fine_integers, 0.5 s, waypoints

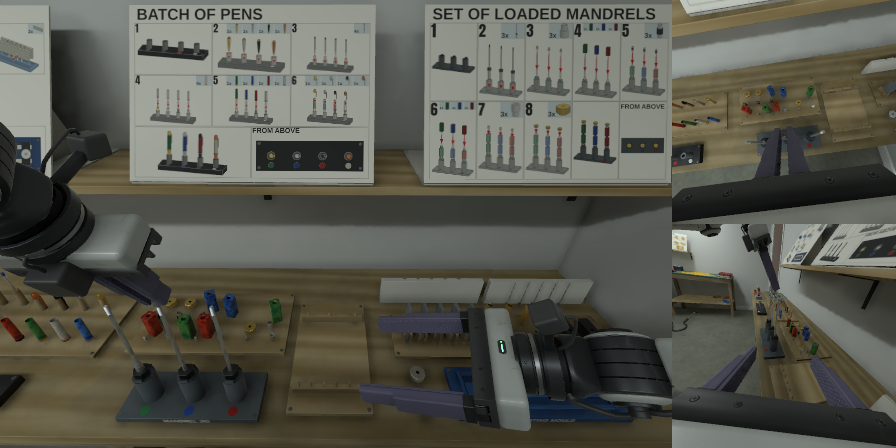R 422 -35 1000, 23 91 -34, 97 -25 0, 100. L 441 278 1073, 45 3 -89, 6 -100 0, 10. Base. Head 4 31. Camera 160 6 1367, 85 6 -52, 7 -100 0
42221,-3526,99983,-16700,-12981,-11712,9969,44136,27778,107337,-30407,-965,-7241,1048,0,0,0,719,5418

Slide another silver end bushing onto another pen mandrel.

42231,-3523,99986,-16699,-12982,-11713,9969,44145,27794,97547,-30366,-971,-7359,0,0,1,0,725,5420
